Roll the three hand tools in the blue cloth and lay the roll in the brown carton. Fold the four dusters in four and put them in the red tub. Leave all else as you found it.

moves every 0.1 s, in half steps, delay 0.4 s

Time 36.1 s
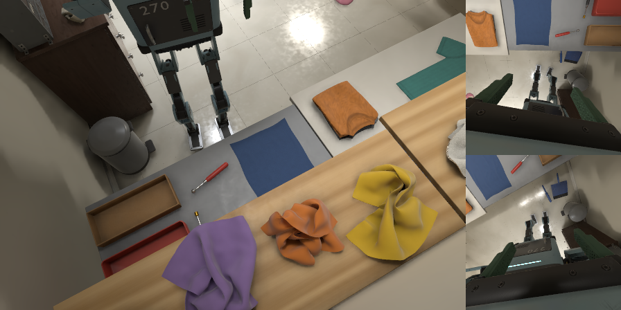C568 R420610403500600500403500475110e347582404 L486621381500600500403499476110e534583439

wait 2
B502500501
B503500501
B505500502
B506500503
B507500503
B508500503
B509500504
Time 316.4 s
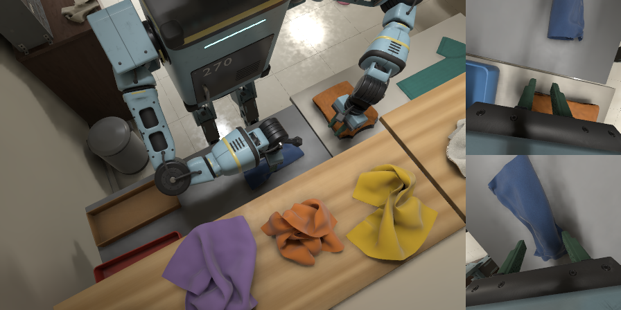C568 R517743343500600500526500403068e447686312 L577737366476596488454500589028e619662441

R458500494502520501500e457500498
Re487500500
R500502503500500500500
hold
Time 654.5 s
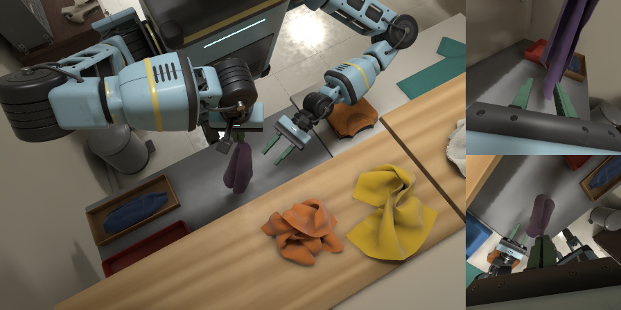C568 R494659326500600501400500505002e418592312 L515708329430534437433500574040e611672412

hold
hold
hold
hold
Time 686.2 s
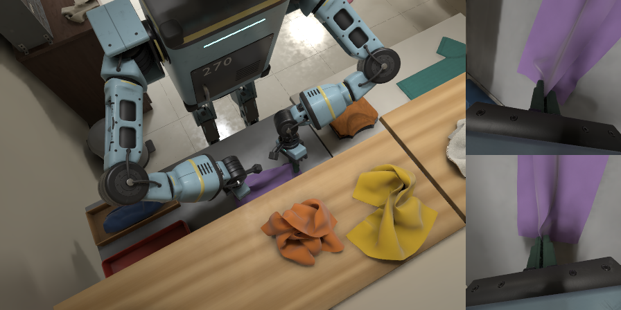C568 R488754317501600498560498420002e427656298 L543754335523586455451550571002e595675387

hold
R500504500 L500502503498500499500
R500508500 L503504505
R499510502 L502504507497500500500
R499510502 L503502505496500499500
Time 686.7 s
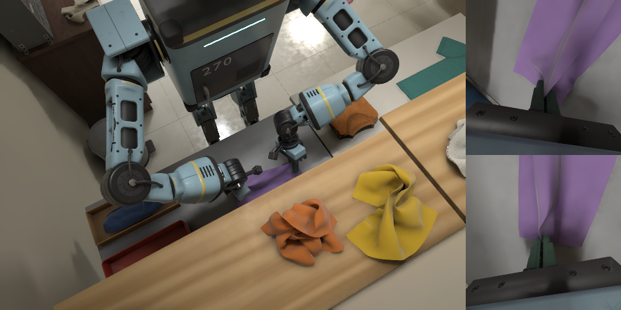C568 R488756318500600501560501420002e427657298 L543755335523587455450550571002e595676388

R500510503 L502504507
R500510500 L503504505497500497500
R500508500
L502500501
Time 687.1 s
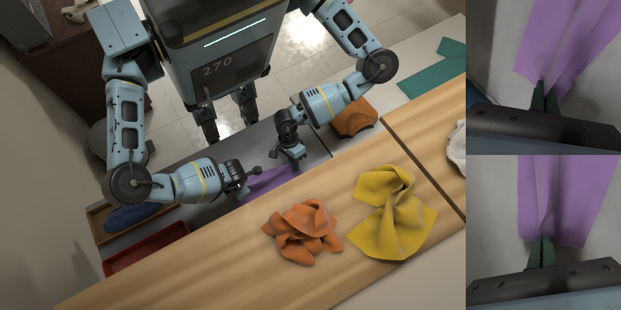C568 R488758318500600501560501420002e427658298 L543756337523586454451551571002e595676388

hold
hold
hold
hold
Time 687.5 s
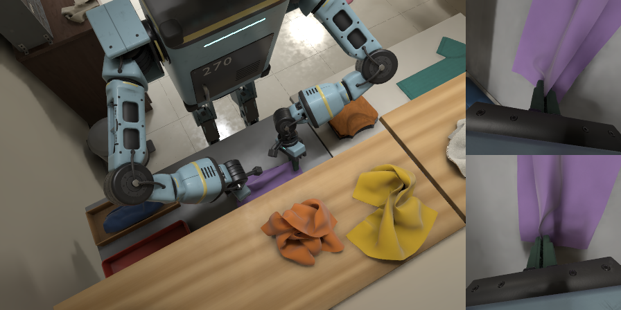C568 R488759318500600501560501420002e428659298 L543757337524585453452553570002e595677389

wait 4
R499502502500500500513
R497502503
R498500506
R498498509
hold
hold
R500500500
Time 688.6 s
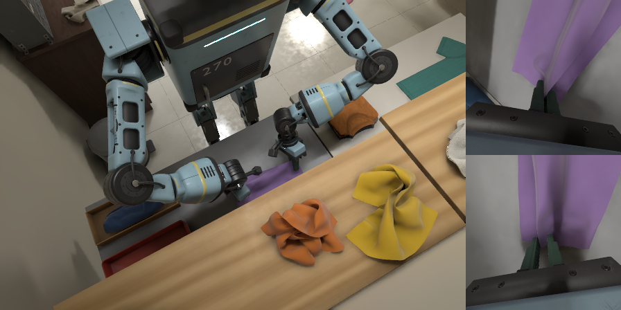C568 R487759319500600501560501420015e428659298 L543757338524585453452553570002e595677389

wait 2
R500500503500500500515
R499502504
R498502506
R496502507
R498502506
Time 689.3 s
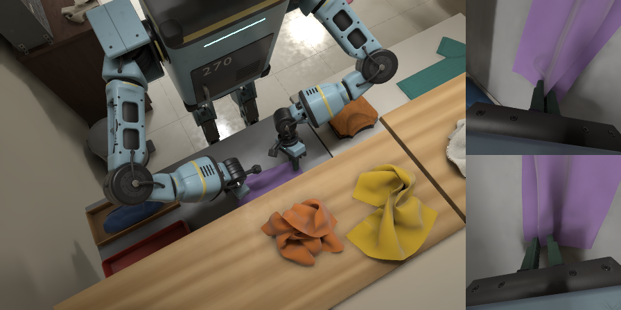C568 R487759320500600501560501420015e428659298 L543757337524585453452553570002e595677389

hold
hold
hold
R500500503500500500512
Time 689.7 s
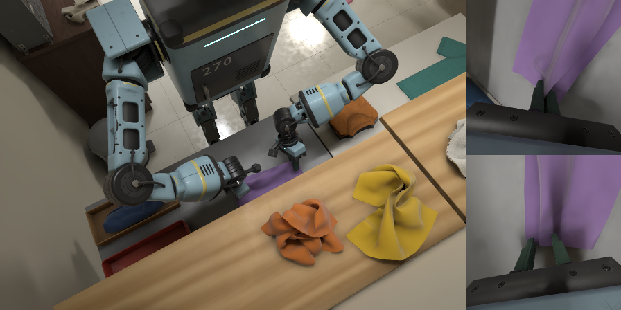C568 R487759321500600501560501420030e427660298 L543757337524585453452553570002e595677389

R498500506
R496502507
R498502506
R499502504
R500500503
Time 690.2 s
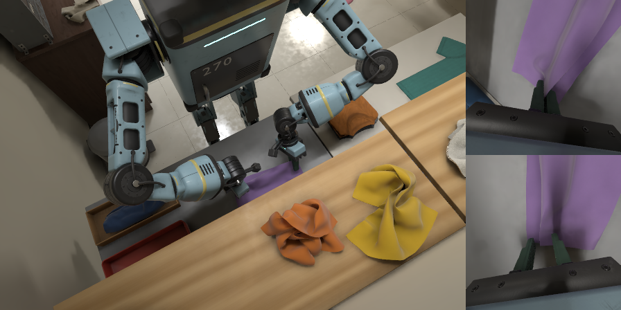C568 R487760322500600501560501420039e428660299 L543757337524585453452553570002e595677389

hold
hold
L500498500500500500524
L500494500
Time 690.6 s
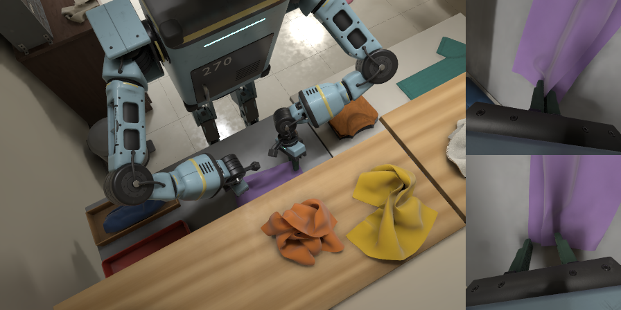C568 R486760323500600501560501420042e427660299 L543757337524585453452553570002e595677389

L500494500
L500496500
hold
L500498500
hold
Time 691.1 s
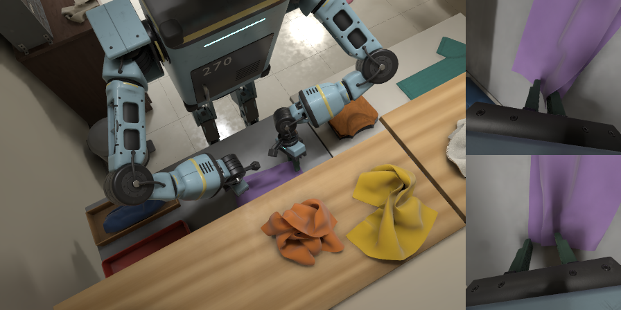C568 R486760323500600501560501420042e427660299 L543756338524585453452553570021e595677389

hold
R500488500 L498488506e504490495
R500476500 L494476513
R500472500 L491470516
R500472500 L491472516
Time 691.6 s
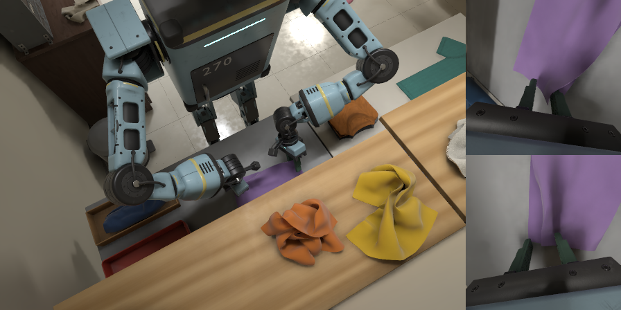C568 R486760323500600501560501420042e427660299 L543755338524585453452553570026e595677389

R500472500 L493472515
R500472500 L493472515
R498474499 L496470515
R496474499 L497470516
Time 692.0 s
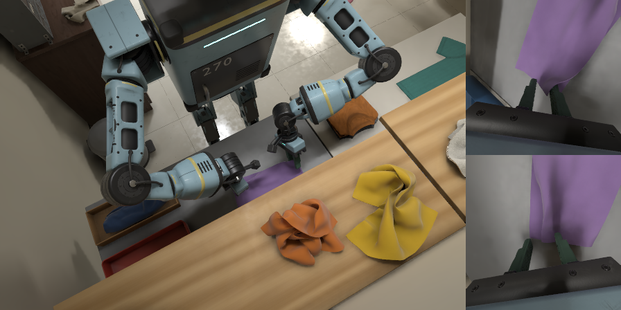C568 R486756323500600501560501420042e426658298 L542752340524585453452553570026e596675389

R496474499 L497472516
R496476499 L498474514500498500500e507486498
R497486497 L499484510
hold
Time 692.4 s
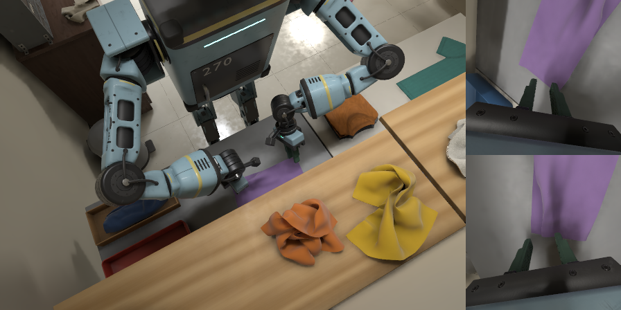C568 R486750323500600501560500420042e425654297 L541746343524585452452553570026e598673389

L500500500
hold
R500500500500502500500 L498500499502500501514
R491494498500508500500 L491498492502490507500
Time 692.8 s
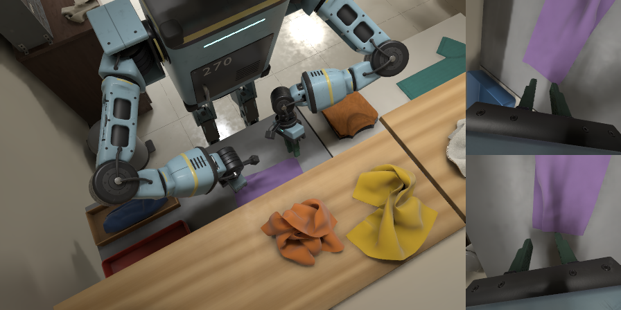C568 R485745322500600501560500420042e423651297 L540739346524585453451553569026e599670389

R481488495500516500500 L485496487503480513500
R477486494500520500500 L479496485504476517500
R474488494499520502500e476488501 L476496482504474517500
R475488492499520502500 L474498481506474515500
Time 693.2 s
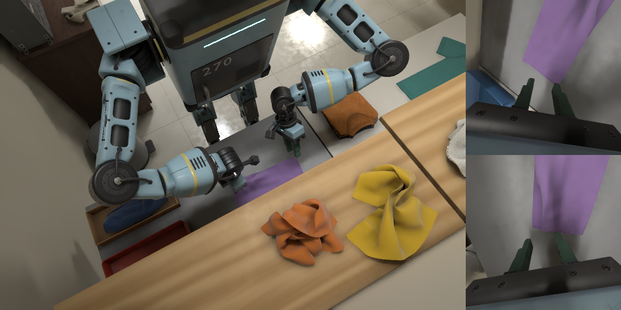C568 R485745322500600501559501419042e423651297 L540739346524585454450552569040e599670389

R475488492500520500500 L474500481506474515500
R472488492500520500500 L474500478504474517500
R471488491500520500500 L471500478504476517500
R472488490500520500500 L470500477506476515500e476510482
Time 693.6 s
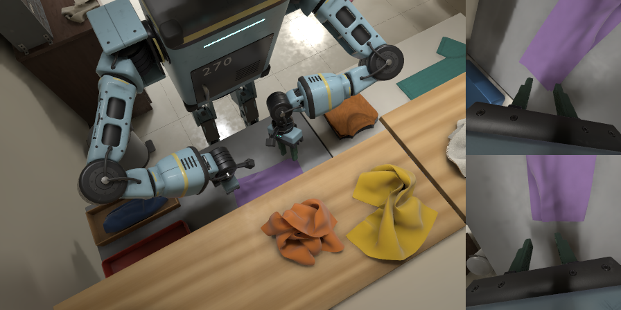C568 R480742321499600500547500411042e417649297 L535738343521589461432543559040e596673387

R472488490500518500500 L468502476507474514500e471510481
R468488491500518500500 L467504475507474514500e467514480
R466488490500518500500 L465504473508474512500
R465490489500518500500 L461506472507474511500
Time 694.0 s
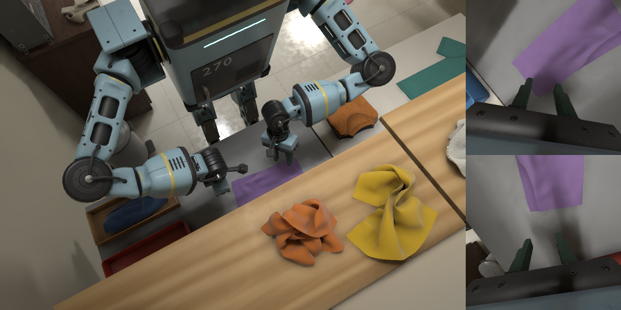C568 R474739319500600500532500405042e409648298 L529738338517593468417531546040e591677385

R465488489500518500500 L458506470507474511500
R465490489500520500500 L456510468508472512500
R465490489500518500500 L457512467508472512500
R465492486502518501500 L456512468508474509500
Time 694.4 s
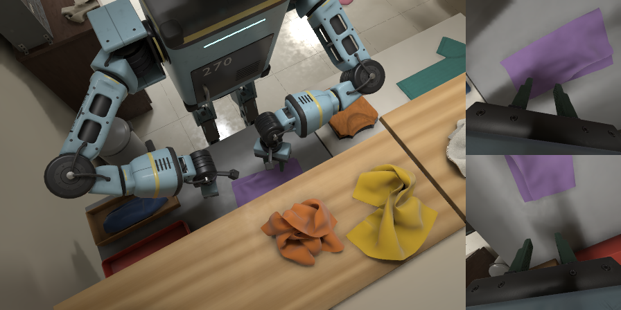C568 R467736317500600500519500402042e401646300 L521739332513596477407520530040e584680380

R463494485502518501500e465490517 L456512468508474509500
R466496485501518498500 L458516470507474511500
R468498486501518496500 L459520468508474509500
R469500484502518494500 L458526470508474506500
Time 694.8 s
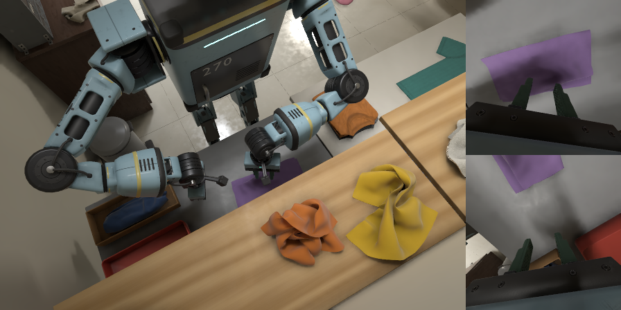C568 R459734314500600500504500400042e391645304 L512741325509599486401510510040e573684376

R467500483504518495500 L456534471508474506500e438504487
R467500483505518494500 L458542470508472506500e434502489
R470500486504516493500 L462544473506474505500
R481502492502510494500 L476528485503486503500
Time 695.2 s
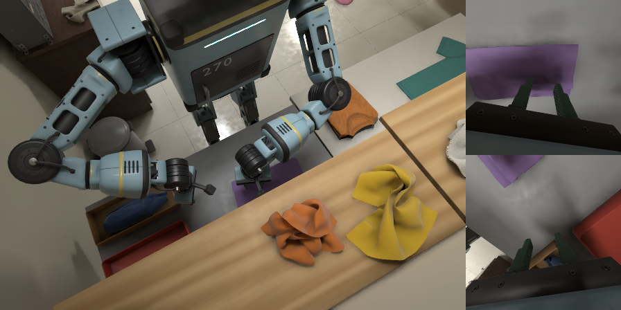C568 R451733311502600501490501400042e382644309 L502745318504600494401504490040e561687372

R494500498501504498500
L501500498499500502500
hold
L500502500
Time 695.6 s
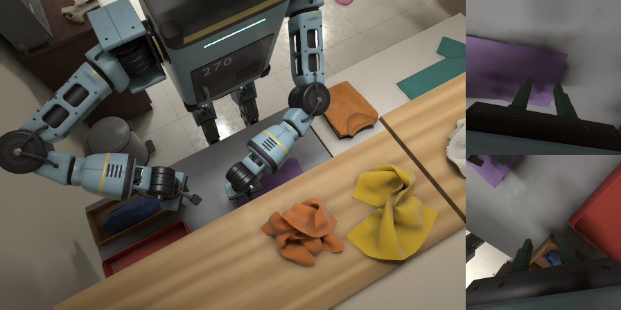C568 R445733308506600504479505402042e373644315 L494753313501600500404501473040e546688369

L498508499
L498516499
L500520500
L500518500
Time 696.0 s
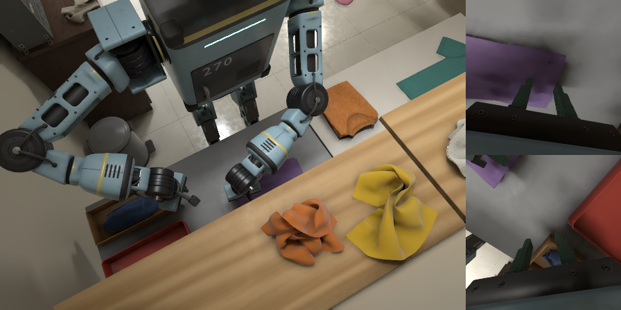C568 R444733307507600504477506403042e372644316 L493754312500600500404500471040e544688369

L501510498
hold
hold
L500500500
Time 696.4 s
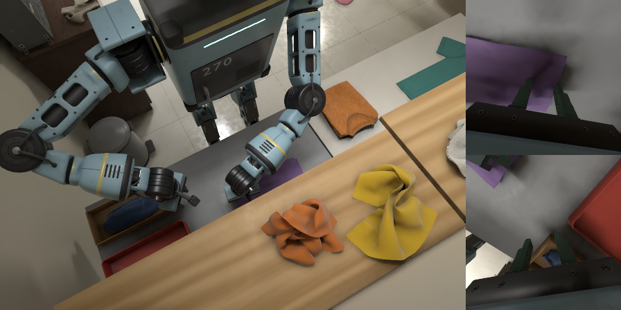C568 R444733307507600504477506403042e372644316 L493758312500600500404500471040e543688369

L500502500
L500506500
L500506500
L500506500
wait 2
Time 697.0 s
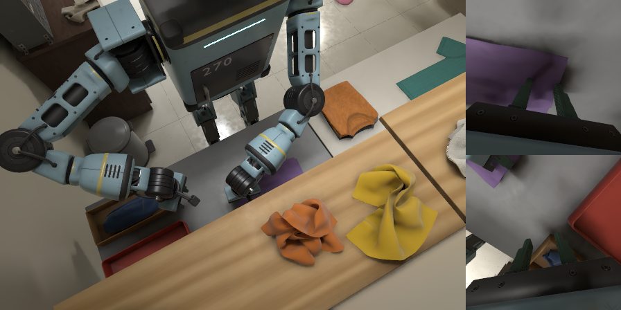C568 R444733307507600504477506403042e372644316 L493759312500600500404500471040e542689370

hold
L500502500500500500494
L502504501
L506504502500500500494
L507506504
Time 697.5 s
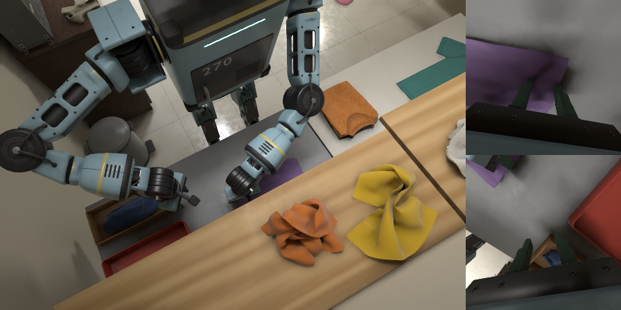C568 R444733307507600504477506403042e372644316 L493760312500600500404500471040e542689370

L509506502501500498495
hold
L506506502
hold
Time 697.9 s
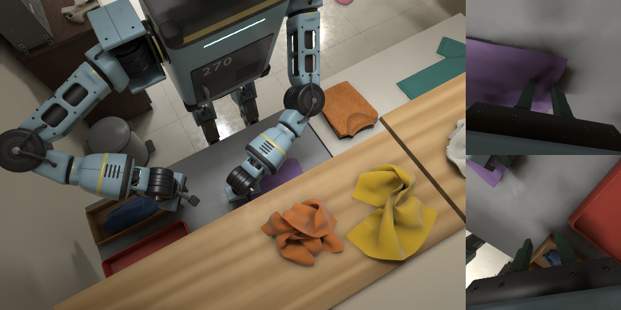C568 R444733307507600504477506403042e372644316 L493760312500600500404500471030e543689370

hold
L504506501501498498494
L507506504
L510506503501500498494
L510506503
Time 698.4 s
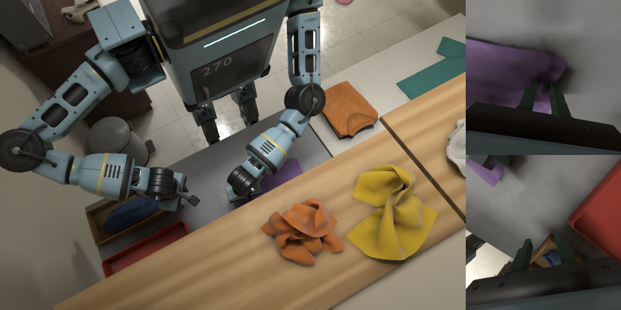C568 R444733307507600504477506403042e372644316 L494760312500600500404500471026e543689370

L510506503500500500497
hold
hold
L504506501
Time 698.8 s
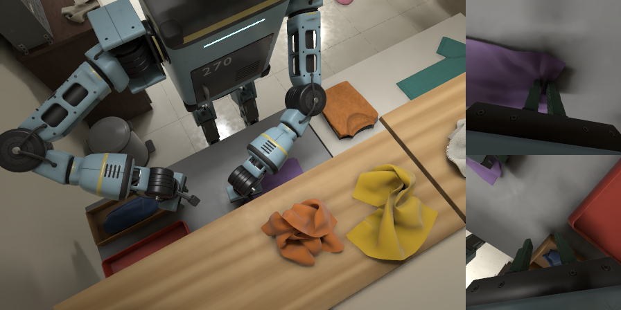C568 R444733307507600504477506403042e372644316 L495760312500600500404500471014e544690370

hold
L504506501501500498496
L507508501
L510506503501500498497
L512506505
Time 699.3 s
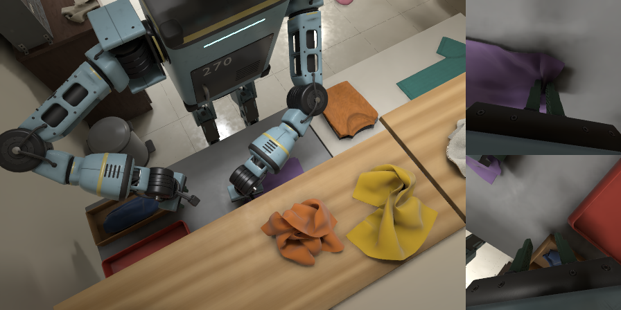C568 R444733307507600504477506403042e372644316 L496760313499600500404499471012e545690371

L510508503
hold
hold
L506508502501498498504
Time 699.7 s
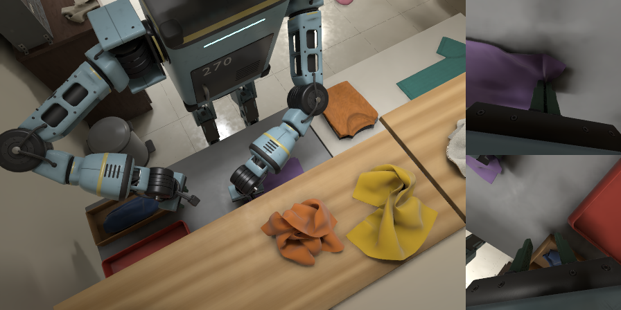C568 R444733307507600504477506403042e372644316 L496760313500600500404499471002e546690371

hold
hold
hold
hold
L506494502
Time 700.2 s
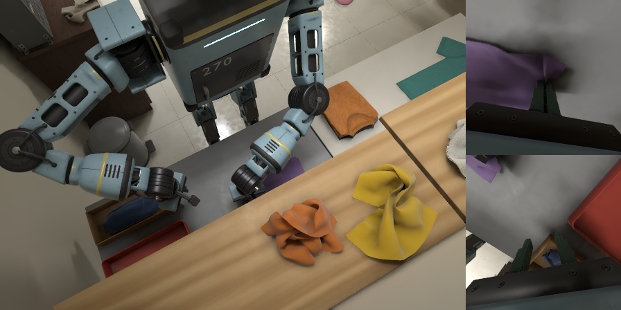C568 R444733307507600504477506403042e372644316 L497760313499600500404499471003e546690371

L512488505
L513484503
L510482503
R500500500 L510482503
L510482503
L512482502500502500500
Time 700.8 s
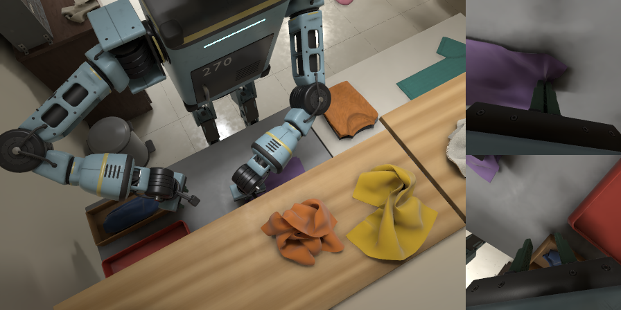C568 R444733307507600504477506403042e372644316 L498758313500600500404500471003e548690371

L513482503
L512484505
L512484505499500502500
L512484505
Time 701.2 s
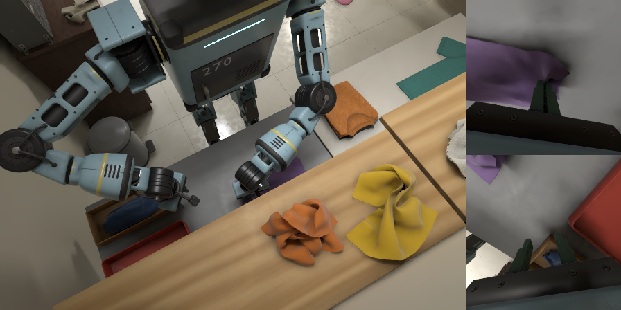C568 R444733307507600504477506403042e372644316 L500755314500600500404500471003e552689371

L512484505499500504500
L515484504
L515484504499500504500
L515486504
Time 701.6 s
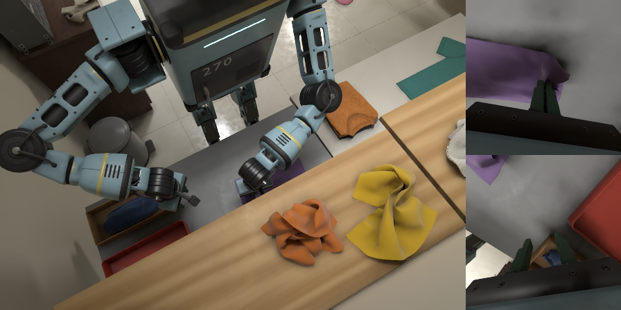C568 R444733307507600504477506403042e372644316 L503751315500600499404500471003e556689372

L515486504497500503500
L515486504
L516488506499500504500
L516488506499500504500
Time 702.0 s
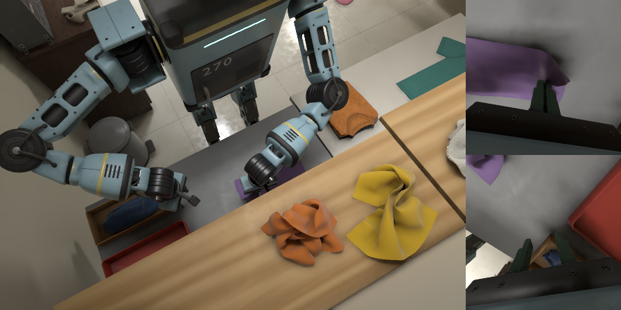C568 R444733307507600504477506403042e372644316 L506747316497600498404497471003e561689373

L515488504499500504500
L516490506499500504500
L516488506498500506500
L516490506496500505500e527496512
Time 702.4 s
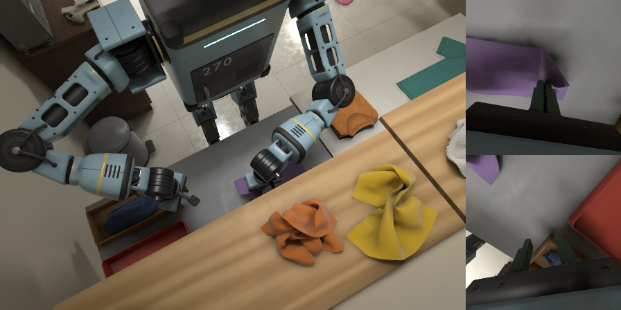C568 R444733307507600504477506403042e372644316 L510744317495600497404494471003e566688375

L516490506496500505500
L516490506499500504500
L518490507499500504500
L519492505498500506500
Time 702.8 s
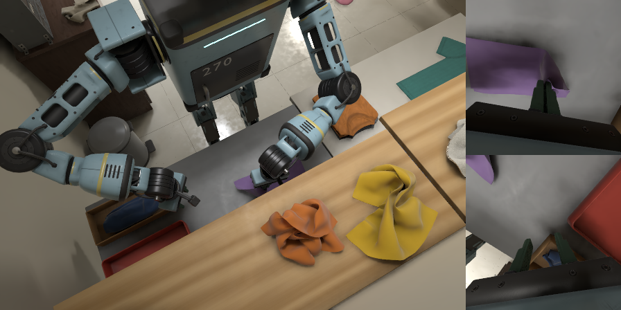C568 R444733307507600504477506403042e372644316 L513741318491599495405490472003e571689378

L517492504498500506500
L510494503
hold
hold
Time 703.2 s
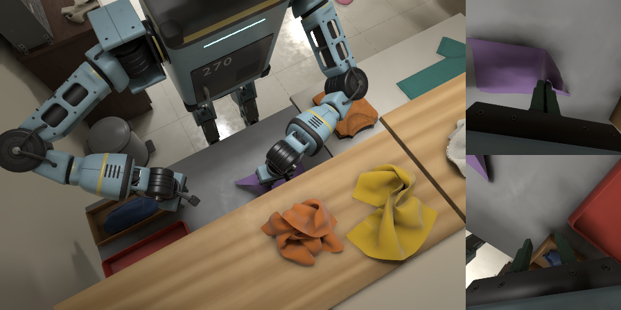C568 R444733307507600504477506403042e372644316 L517739320488599494405486472003e576688380

hold
hold
hold
hold
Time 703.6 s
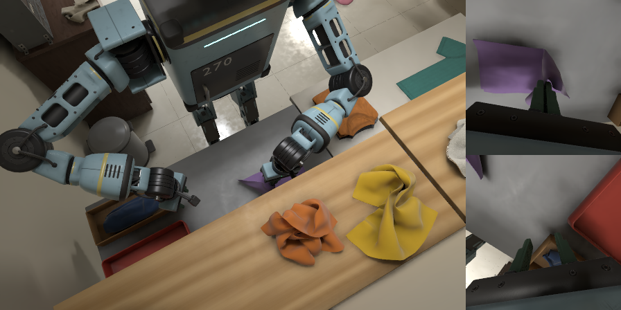C568 R444733307507600504477506403042e372644316 L519738320485599492405484472003e579688382

hold
hold
hold
hold
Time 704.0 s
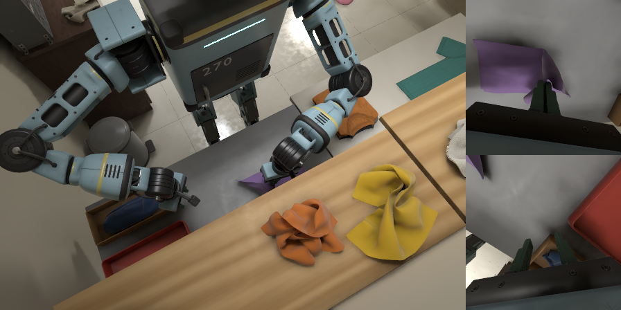C568 R444733307507600504477506403042e372644316 L519738320485599493405484472003e579688382

hold
hold
hold
hold
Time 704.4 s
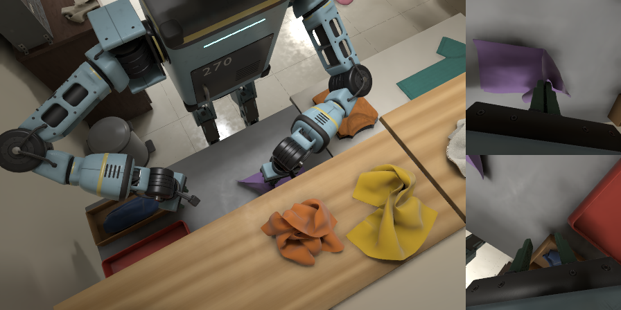C568 R444733307507600504477506403042e372644316 L519738320485599493405484472003e579688382

hold
hold
hold
hold
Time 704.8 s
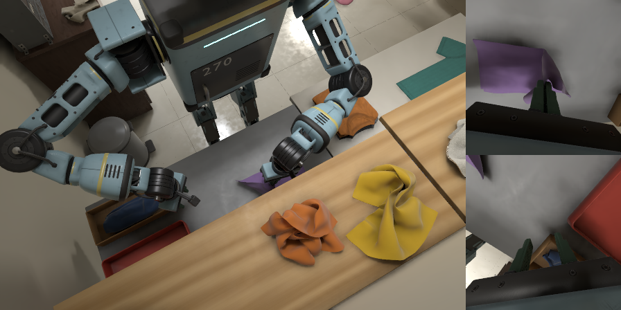C568 R444733307507600504477506403042e372644316 L519738320485599493405484472003e579688382

hold
hold
hold
hold
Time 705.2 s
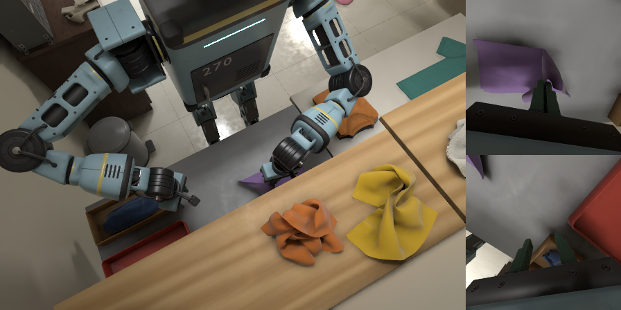C568 R444733307507600504477506403042e372644316 L519738320485599493405484472003e579688382

hold
L493502496495500496500
L484502494494500492500
L480502493492498491500
L481502495491498489500
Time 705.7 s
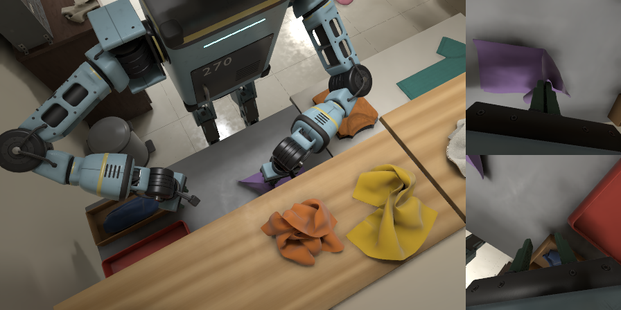C568 R444733307507600504477506403042e372644316 L519738320485599493405484472003e579688382

L481506495492500491500
L482506493492500491500
L481504495493500489500
L483504496493500489500
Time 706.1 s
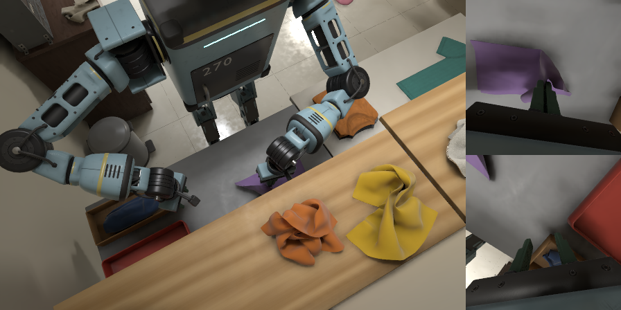C568 R444733307507600504477506403042e372644316 L517738319490599488405487472003e576688381

L484506494492500491500
L484508494492500491500
L483508496492498491500
L481508497494498492500
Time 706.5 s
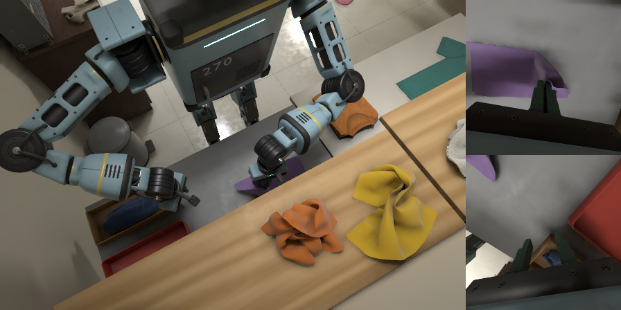C568 R444733307507600504477506403042e372644316 L512739318498598483404493472003e572688378

L481508497492500494500
L484510497492500494500
L484512497494498492500e482498490
L483512496494498492500
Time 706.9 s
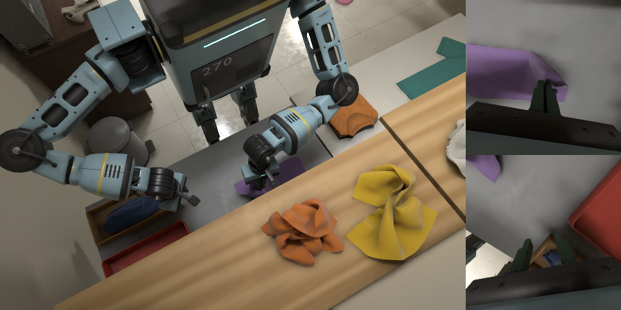C568 R444733307507600504477506403042e372644316 L509741317505597477404499472003e567689376

L485514496494500492500
L485514496494500492500
L487514497494500495500
L487514497494500495500
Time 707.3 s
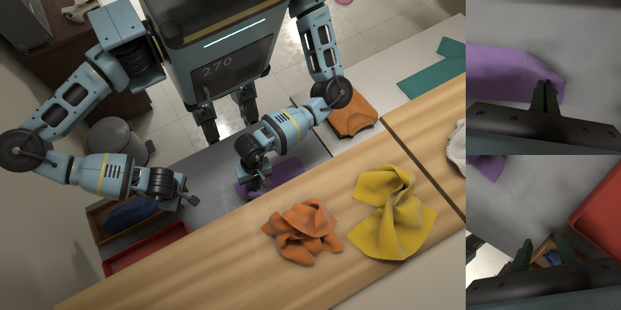C568 R444733307507600504477506403042e372644316 L505743316511595472404502471003e563689375

L488516498495500496500
L488516498495500496500
L488518498
L490518497496500499500
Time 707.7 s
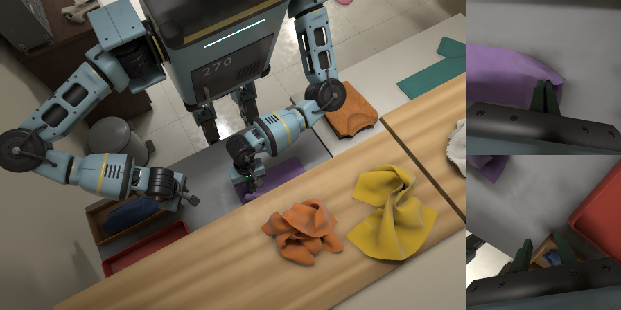C568 R444733307507600504477506403042e372644316 L502746315516593468405506471003e559690374

L490518497496500499500
L491518498496500499500
L496512499
hold
